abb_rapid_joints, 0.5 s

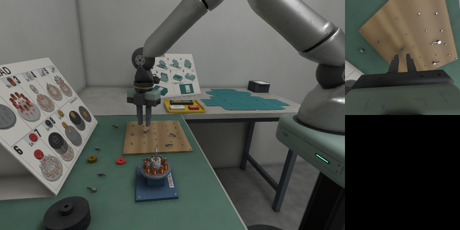R joints 22 47 4 89 -4 45 -79, 591 -185 855, 0 1 -100, -89 46 1, 20. Torso joints 529. Base. Camera 588 476 1133, -14 -93 -35, -99 14 4
MoveAbsJ [21.6,47.2,4.2,88.7,-3.6,44.6,-78.9], vmax, fine, tool0;
g_MoveTo 20.2;
Set_torso [529.2];
Set_base [0.0,0.0,0.0];

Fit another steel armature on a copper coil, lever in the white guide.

MoveAbsJ [21.5,48.1,4.2,88.9,-3.8,43.4,-79.1], vmax, fine, tool0;
Set_base [0.0,-0.1,0.0];
